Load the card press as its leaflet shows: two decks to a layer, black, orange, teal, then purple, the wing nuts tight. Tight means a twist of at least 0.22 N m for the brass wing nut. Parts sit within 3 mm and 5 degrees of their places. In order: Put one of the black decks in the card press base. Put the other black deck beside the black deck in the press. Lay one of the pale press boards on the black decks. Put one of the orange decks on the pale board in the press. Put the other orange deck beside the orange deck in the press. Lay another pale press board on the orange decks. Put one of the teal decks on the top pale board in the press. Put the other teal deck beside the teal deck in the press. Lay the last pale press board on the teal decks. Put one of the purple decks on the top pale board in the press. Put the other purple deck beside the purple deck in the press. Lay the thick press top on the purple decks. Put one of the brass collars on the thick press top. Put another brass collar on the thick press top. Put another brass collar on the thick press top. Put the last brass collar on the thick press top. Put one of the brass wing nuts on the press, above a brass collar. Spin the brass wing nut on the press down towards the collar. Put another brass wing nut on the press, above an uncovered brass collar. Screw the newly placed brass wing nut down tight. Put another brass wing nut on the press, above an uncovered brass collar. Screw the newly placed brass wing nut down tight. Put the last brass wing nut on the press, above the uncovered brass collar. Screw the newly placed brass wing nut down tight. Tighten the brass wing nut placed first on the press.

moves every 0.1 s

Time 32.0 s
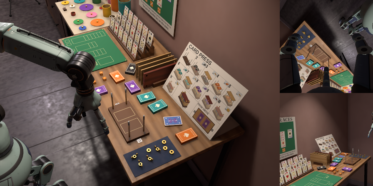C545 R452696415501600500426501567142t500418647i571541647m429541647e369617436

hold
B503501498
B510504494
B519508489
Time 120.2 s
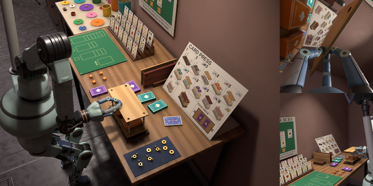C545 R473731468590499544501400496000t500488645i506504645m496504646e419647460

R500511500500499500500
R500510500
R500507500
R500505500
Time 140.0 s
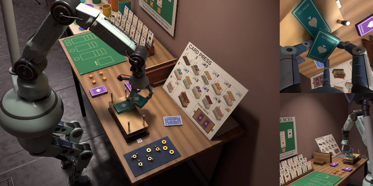C545 R495741486500600500555499583069t500451647i533520646m466521646e424633506

R488498478499463500500
R488498478499464500500
R488497478500464500500
R488497478500463500500
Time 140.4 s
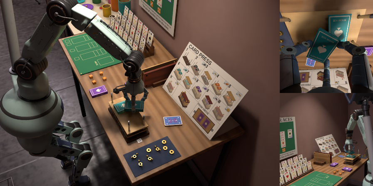C545 R490740477501600500503500600069t500451647i534520646m466521646e422631503

R488499478499466500500
R488501479499471500500
R491503482500478501500
R494504488500488501500
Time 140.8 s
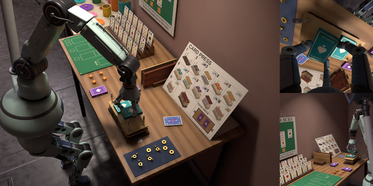C545 R486740468500600500461500592069t500451647i534520646m466521646e420630500

R497504494499495500500
hold
R500500500
hold
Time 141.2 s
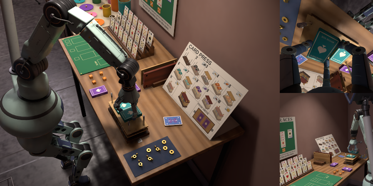C545 R485741466500600499456501590069t500451647i534520646m466521646e420630499

hold
hold
R500502500
R500504500
R501509500500500501500
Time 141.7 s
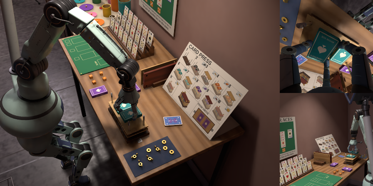C545 R485742466500600499457501590069t500451647i534520646m466521646e421631499

R501512499500501501500
R501513499
R500512500
R500508500
